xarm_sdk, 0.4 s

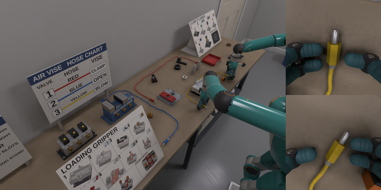R 436 -450 0, 1 0 -100, -38 92 0, 41, tips 0 -29 130, 12 29 131, -12 29 131. L 506 -44 -1, 1 0 -100, 13 99 0, 26, tips 0 22 129, 12 -21 130, -12 -21 130. Base. Camera 375 885 884, 39 -63 -67, -86 -52 -1
right.set_servo_cartesian([435.7, -450.1, -0.1, -179.9, 0.5, -157.4])
right.set_gripper_position(276)
right.move_thumb(0.0, -29.5, 129.5)
right.move_index(11.5, 28.5, 130.5)
right.move_middle(-11.5, 28.6, 130.7)
left.set_servo_cartesian([505.9, -44.0, -1.1, 180.0, 0.5, 172.7])
left.set_gripper_position(177)
left.move_thumb(0.0, 22.4, 129.1)
left.move_index(11.5, -20.9, 130.1)
left.move_middle(-11.5, -20.9, 130.2)
base.move(0.0, 0.0, 0.0)

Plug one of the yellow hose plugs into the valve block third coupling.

right.set_servo_cartesian([435.9, -450.6, -0.9, -179.8, 0.5, -157.4])
right.set_gripper_position(198)
right.move_thumb(0.0, -23.5, 129.5)
right.move_index(11.5, 22.3, 130.4)
right.move_middle(-11.5, 22.1, 130.6)
left.set_servo_cartesian([505.9, -43.6, -3.0, 179.9, 0.5, 172.7])
left.set_gripper_position(108)
left.move_thumb(0.0, 17.9, 129.1)
left.move_index(11.5, -15.5, 130.9)
left.move_middle(-11.5, -15.0, 131.1)
base.move(0.1, 0.1, 0.0)
